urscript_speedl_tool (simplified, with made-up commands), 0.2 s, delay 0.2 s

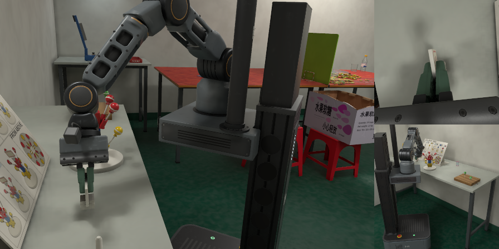R -194 329 581, 16 87 -47, -95 1 -30, 4. Base. Camera 394, 1 30 95, 100 -5 0

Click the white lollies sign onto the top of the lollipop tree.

speedl(in_tool([-0.053, -0.034, -0.251, 0.04, 0.01, -0.09]), a=5)
rq_move(255)
set_base([0.000, 0.000, 0.00])
